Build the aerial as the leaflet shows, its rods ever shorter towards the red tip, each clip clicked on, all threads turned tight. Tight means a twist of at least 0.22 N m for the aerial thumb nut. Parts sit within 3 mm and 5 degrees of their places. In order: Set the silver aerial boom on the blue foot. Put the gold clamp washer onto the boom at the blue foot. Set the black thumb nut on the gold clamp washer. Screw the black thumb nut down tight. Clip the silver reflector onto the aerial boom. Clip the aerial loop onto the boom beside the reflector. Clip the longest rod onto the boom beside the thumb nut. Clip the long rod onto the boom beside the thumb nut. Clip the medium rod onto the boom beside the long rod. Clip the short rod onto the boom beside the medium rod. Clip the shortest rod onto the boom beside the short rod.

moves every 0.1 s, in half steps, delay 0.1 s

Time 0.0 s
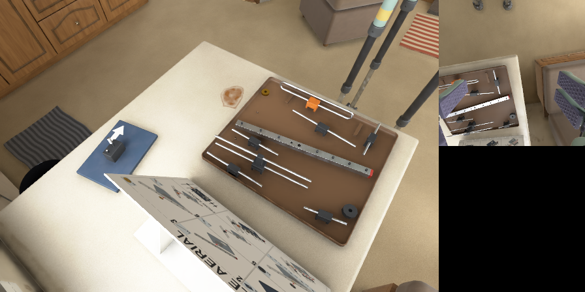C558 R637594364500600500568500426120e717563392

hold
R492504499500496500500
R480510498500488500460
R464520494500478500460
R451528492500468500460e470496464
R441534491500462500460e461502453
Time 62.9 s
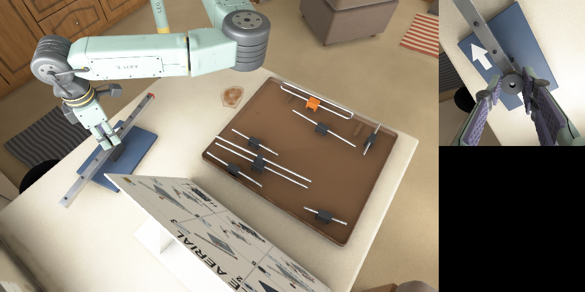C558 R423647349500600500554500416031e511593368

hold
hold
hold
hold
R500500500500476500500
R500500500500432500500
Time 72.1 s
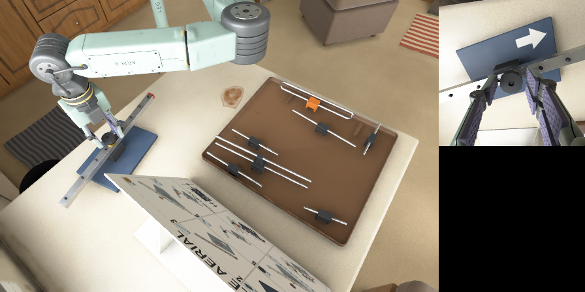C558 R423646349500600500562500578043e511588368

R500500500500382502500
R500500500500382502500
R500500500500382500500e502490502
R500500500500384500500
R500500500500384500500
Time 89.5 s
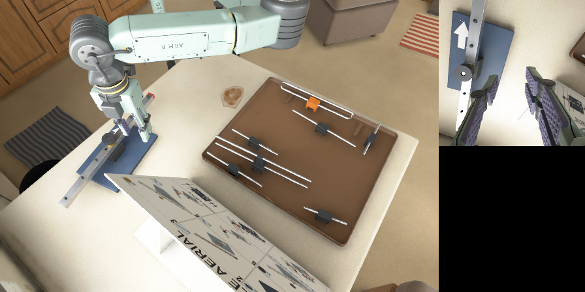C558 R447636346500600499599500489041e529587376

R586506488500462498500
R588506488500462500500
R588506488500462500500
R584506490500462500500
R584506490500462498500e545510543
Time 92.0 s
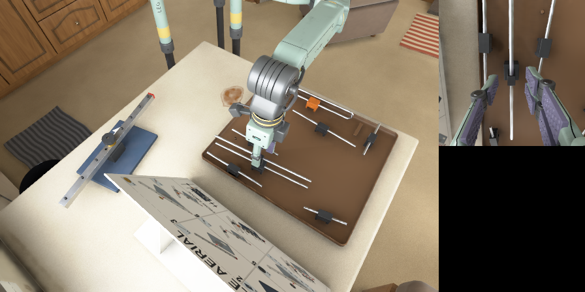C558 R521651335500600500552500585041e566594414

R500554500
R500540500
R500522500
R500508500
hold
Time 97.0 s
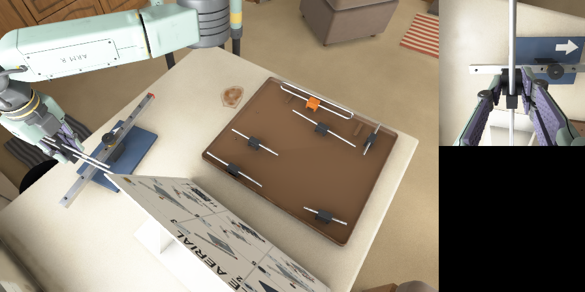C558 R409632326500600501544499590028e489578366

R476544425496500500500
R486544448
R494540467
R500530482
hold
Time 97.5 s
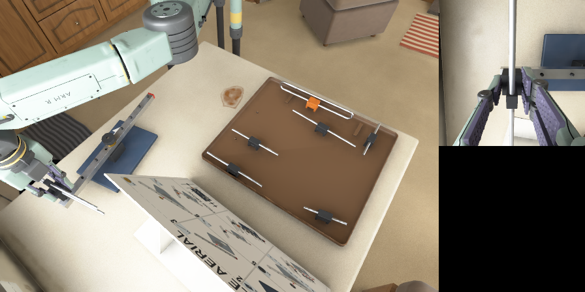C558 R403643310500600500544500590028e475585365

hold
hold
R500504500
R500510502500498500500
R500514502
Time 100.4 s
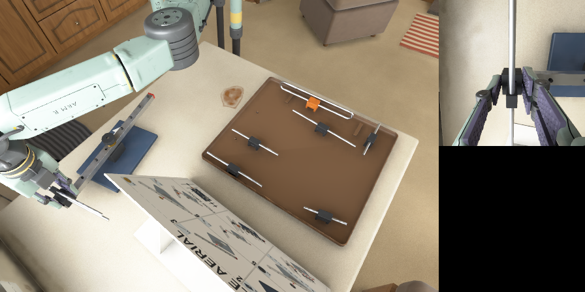C558 R403649309500600499543501590034e475588365

R502498500
R502478500
R502452500
R506420503
R513400508
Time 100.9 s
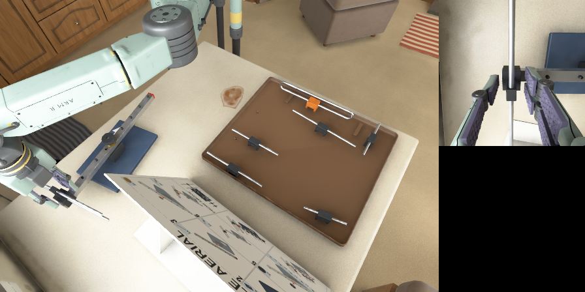C558 R404644309500600500543500590039e474586365

R534402518
R559418529500502500500
R586458540502504500500
R599492548502504500500
R605512550
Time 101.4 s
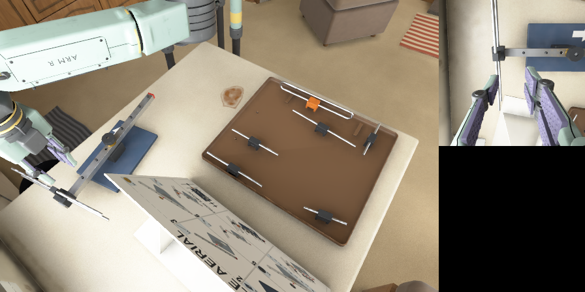C558 R415623315500600499544501590039e488574367

R607516551502502500500
R605516550502504500500e615512531
R607516553
R607516553502504498500
R603516550
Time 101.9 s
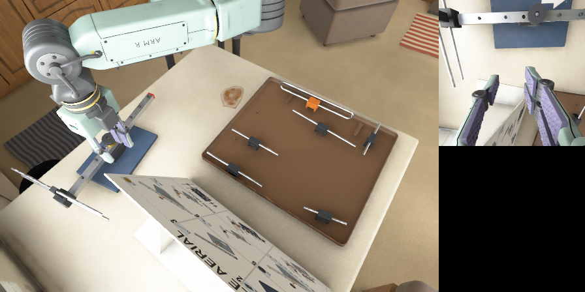C558 R442626328500600499546501589039e520575374

R605516552502504500500
R607516553502504500500
R605516552
R607516553504504498500
R607514553
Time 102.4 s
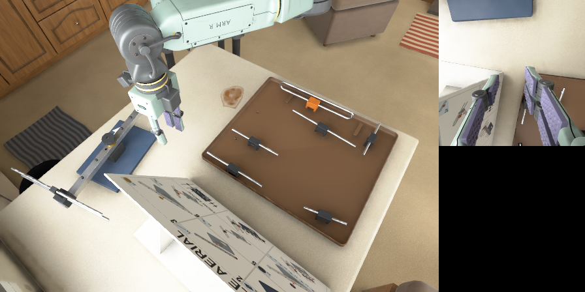C558 R469630341500600499549501587039e545577390

R607514551502504500500
R607516553
R605514550502504500500
R605514552
R603514550500504498500
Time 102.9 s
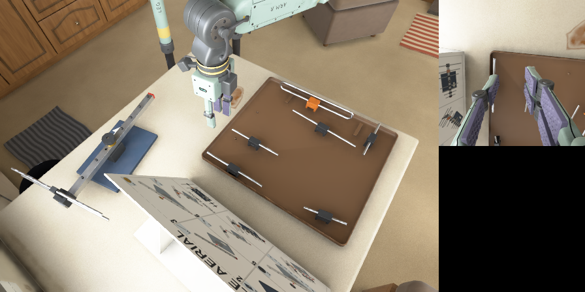C558 R497633355499600499552501585039e565582415

R607516553
R603514550502502500500
R603514550502502500500e522530603
R605514550502504498500
R603512550500504498500
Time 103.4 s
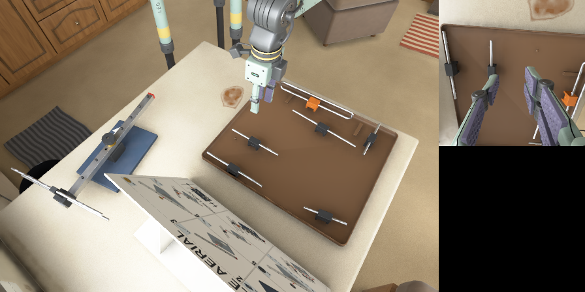C558 R525637368499600499554501584039e574589443

R603512550e498486602
R605514550500502500500e493480600
R603512550502504498500
R599516548
R592520543500502498500
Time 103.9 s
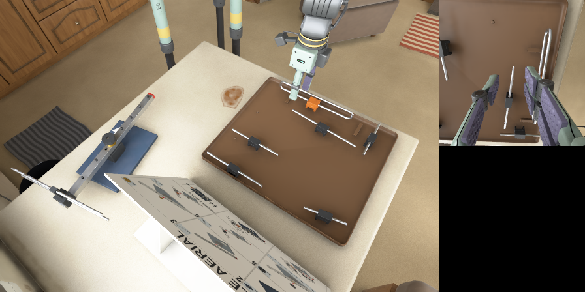C558 R551640381499600500557501582039e574589468

R563530529500502500500
R536534518
R513524506
R504508500500500498500
R498500500
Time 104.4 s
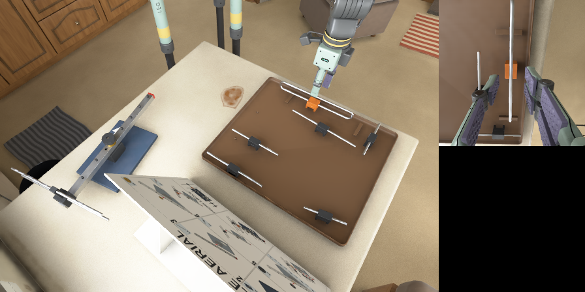C558 R566647388499600500558500582039e572594478

R498500500
R500504500
R500516498
R498532498500502500500
R498548498
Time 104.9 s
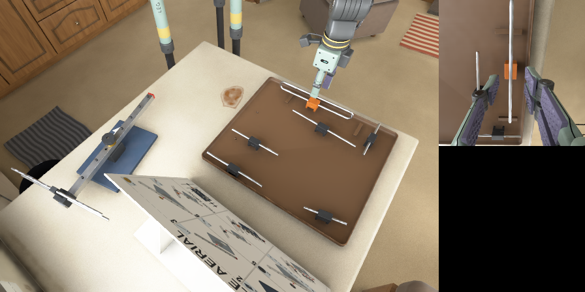C558 R566648388500600500558500581039e572594478

R498556498500502500500
R498550498
R500538498
R500522500
R500508500
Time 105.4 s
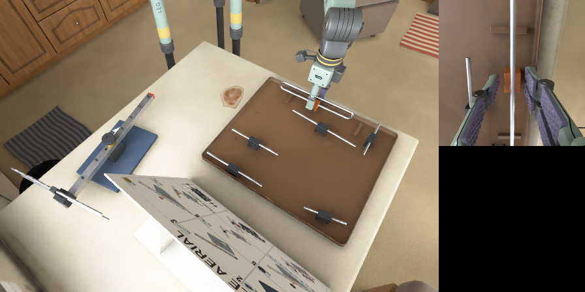C558 R566661387500600500559500581039e572600478

hold
hold
R500500500500500500473
hold
hold
hold
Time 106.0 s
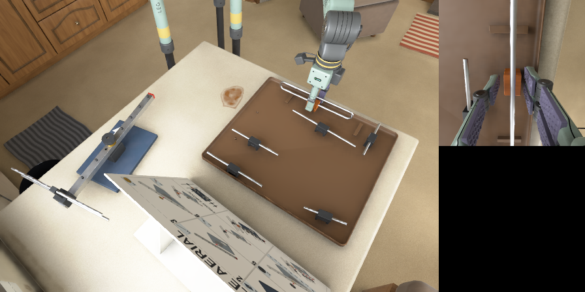C558 R566662387500600500559500581034e572601478

hold
hold
hold
hold
hold
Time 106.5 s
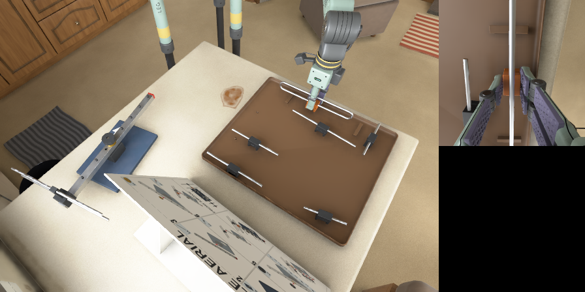C558 R566662387500600500559500581024e572601478

hold
R500476500
R494452499
R467440488
R437440473500498500500e510474463
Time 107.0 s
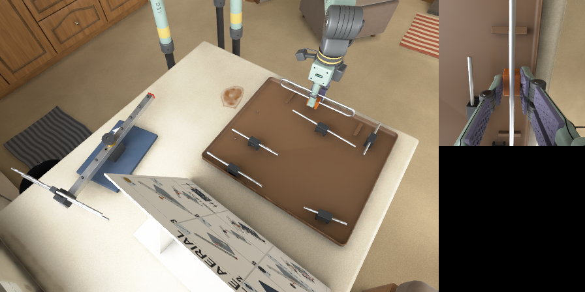C558 R565657387500600500559500581024e572598478

R412452462e512482445
R400468458500496500500e512480433
R392478455e509482419
R393478453500496502500
R394480456500496502500
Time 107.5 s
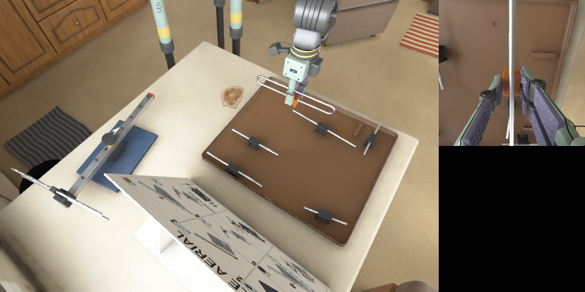C558 R544646378501600500557500582024e575592463

R394480456
R392480455500496502500
R396480456
R396478456500496500500
R394478456
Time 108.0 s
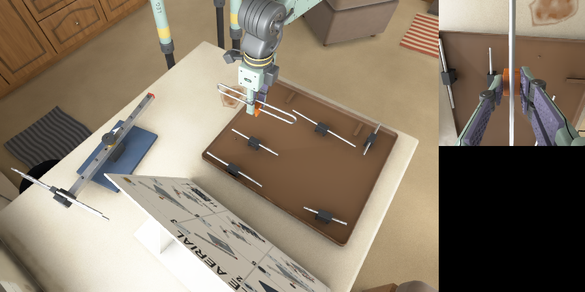C558 R516641367500600500554500584024e573586436

R392478455498496502500
R396480458498496502500
R398478456
R394478456500498500500
R392480455500496502500
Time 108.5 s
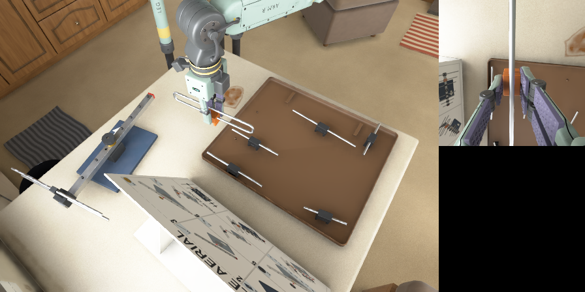C558 R488635355501600500552500586024e561579409

R396480456498496502500
R394478456498496502500
R394478456
R396480456500496500500
R396480456
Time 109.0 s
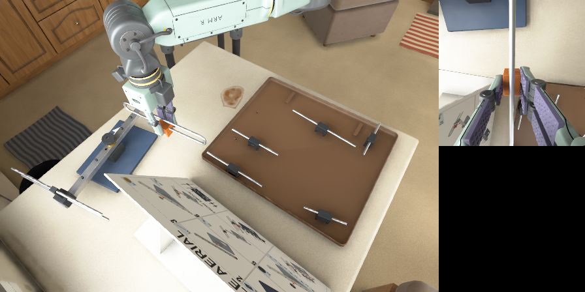C558 R460629344500600500549500587024e540574386

R394478456498496502500
R396480456498496502500
R394478456498496500500
R396482456498496500500
R398492456
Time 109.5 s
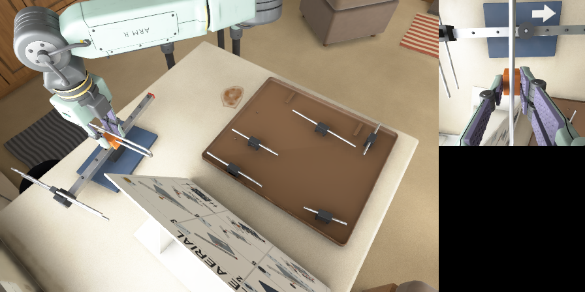C558 R433624332500600501546499589024e513571372

R404508457498498502500
R431536468
R456558479498498500500
R479574488
R489576493
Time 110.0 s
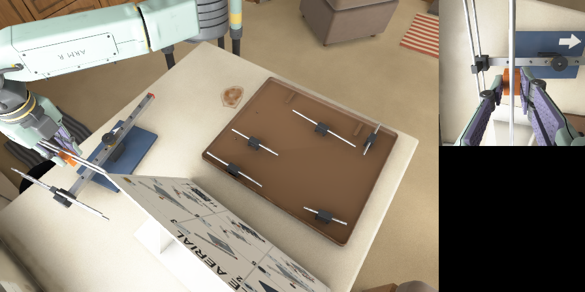C558 R411629324501600500544499590024e490575367

R496566496
R500554500
R502530500
R502510500
R500500500
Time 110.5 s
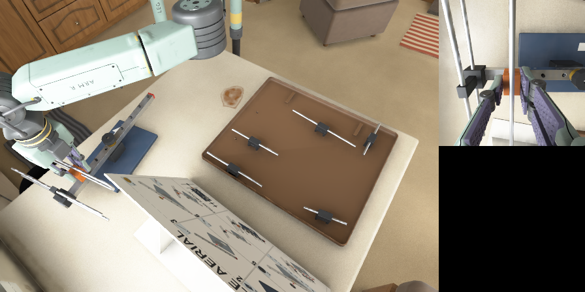C558 R410644323501600500544500590024e489582365

hold
hold
R500504500
R500510500500498500500
R498514500
R498512500
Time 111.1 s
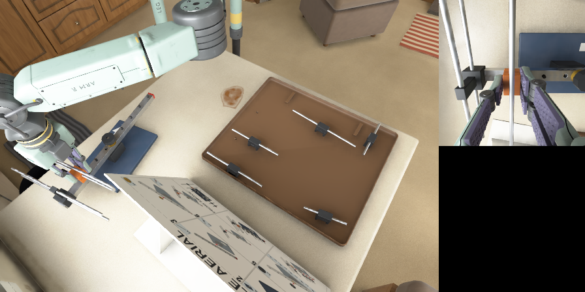C558 R410646323500600500543500590024e489583365

R500508500
R500504500500500502500
hold
hold
R500510500
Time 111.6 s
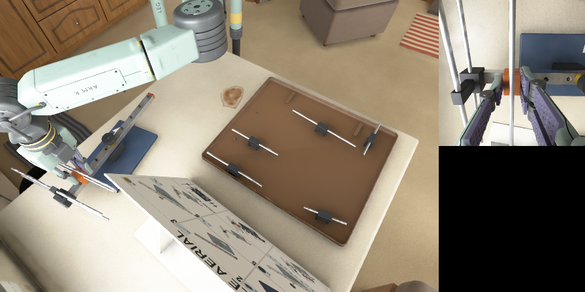C558 R410647323500600500543500590024e490584365

R500520500
R500530500
R500534500
R500536500
hold
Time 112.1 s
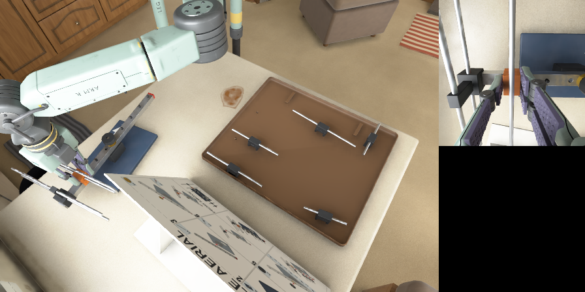C558 R410649323500600499543501590024e490585365

hold
R500526500
R500516500
R500506500
R500498500
R498496500
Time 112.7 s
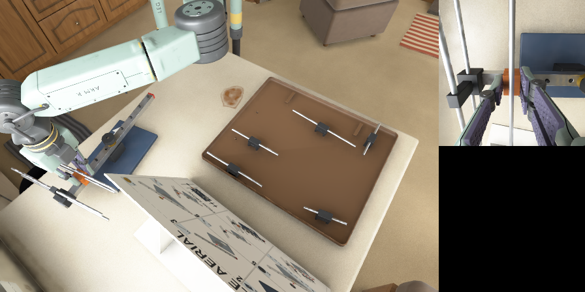C558 R410649323500600499543501590024e490585365

hold
hold
R500498500
R500500500502500498511
hold
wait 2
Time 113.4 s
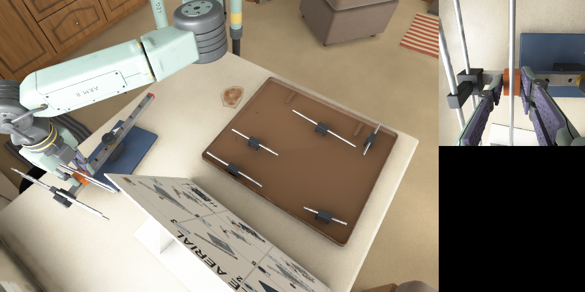C558 R410649323500600500543500590030e489584365

R500496500
R500478500
R502454500
R512428503
R527410507500502500500
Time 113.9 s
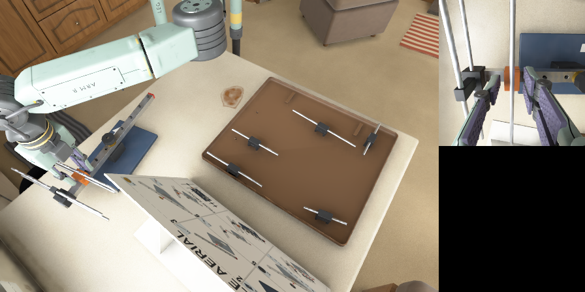C558 R410644323500600500543500590035e489582365

R555414514500504500500
R580434521500504500497
R598464525500504500500
R607484529502506500500
R611500529502506500500
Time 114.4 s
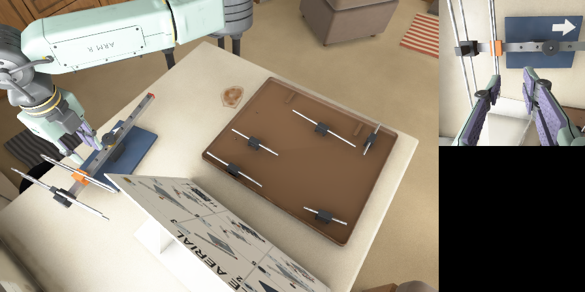C558 R425626327500600499545501589032e505572370

R609510529502506500500
R609518529502506498500
R607520529502506498500
R607518529502506498500
R609518529502506500500
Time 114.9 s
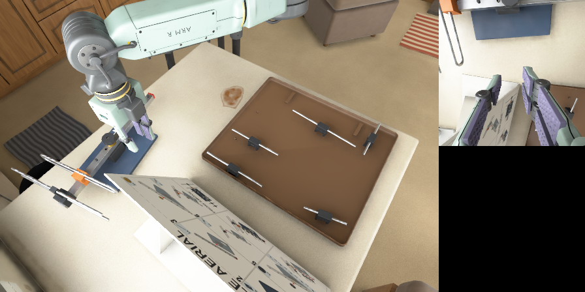C558 R454628334500600499550501586032e531573381

R607518529502506500500
R611518529e579524567
R607516529500506498500
R609518529500506498500
R607518529502506498500
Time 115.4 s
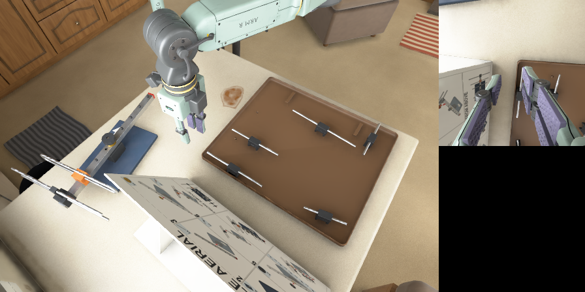C558 R482632342500600499555501584032e553578398

R607518529502506500500
R606516526500506500500
R607516529500506498500
R609516529500506498500
R609516529502506498500
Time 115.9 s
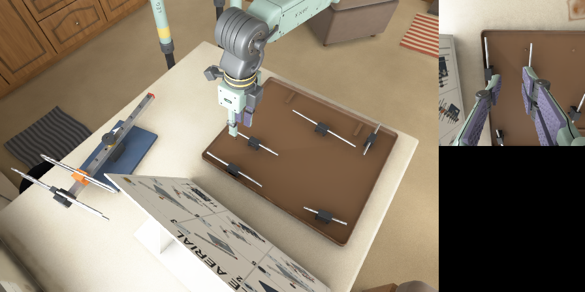C558 R510637349500600499559501581032e567583419

R607516529502504500500
R607518529500504500500
R610518527500506498500
R610516527500506498500
R605518528500506500500
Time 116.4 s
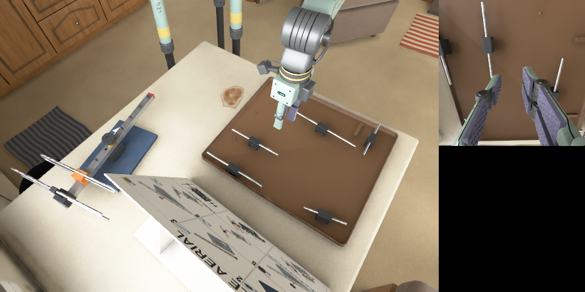C558 R539641356500600500563500577032e574588440

R601520528500506500500
R590520524
R576522519500504498500
R553526512
R531530508
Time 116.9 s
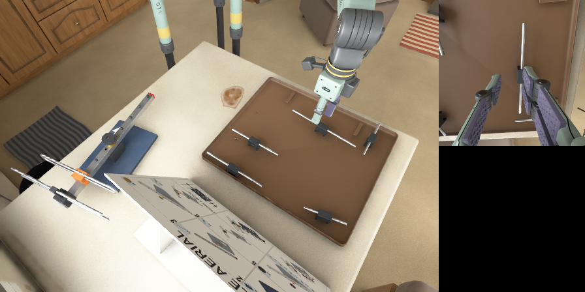C558 R564646363499600500567501574032e575591453

R516522504
hold
hold
hold
R498512500
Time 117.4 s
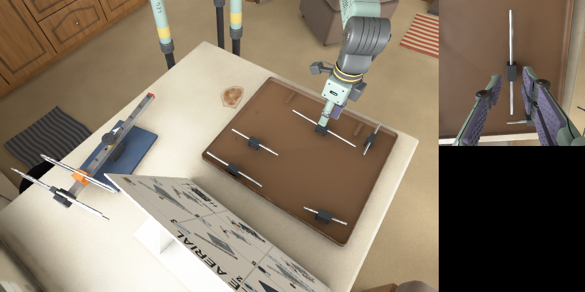C558 R568651364500600500567500574032e575593454

R498526500
R500538498
R500542498
R500538500500498500500
R500530500
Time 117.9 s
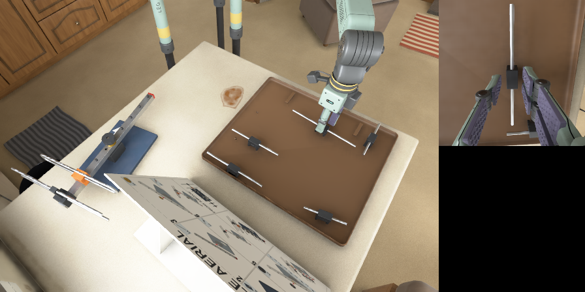C558 R568659364500600500567500574032e575597454

R500516500
hold
R500500500
R500500500500500500476
hold
